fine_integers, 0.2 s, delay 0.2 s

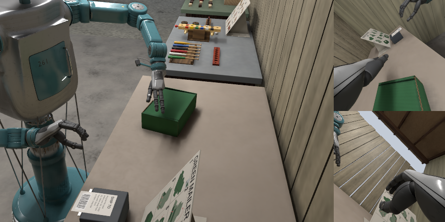R 440 -240 161, 88 21 -42, 41 10 91, 34, tips 15 22 125, 21 71 125, 4 71 125. L 535 142 123, 3 -4 -100, -52 85 -5, 30, tips 56 -103 75, 27 -143 97, 4 -153 102. Base. Camera 986 -865 777, -32 79 -53, 92 39 3
44036,-24015,16098,13684,17289,11022,3419,1527,2217,12453,2071,7135,12526,423,7137,12542,53534,14230,12304,-8515,30080,-766,2982,5584,-10348,7462,2683,-14319,9691,420,-15342,10186,0,0,0

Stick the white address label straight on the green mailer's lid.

44011,-24059,16107,13684,17284,11029,3392,1522,2261,12427,2068,7058,12558,423,7098,12558,53528,14205,12316,-8514,30079,-760,2987,5583,-10352,7460,2661,-14239,9775,413,-15330,10200,1077,-10514,240
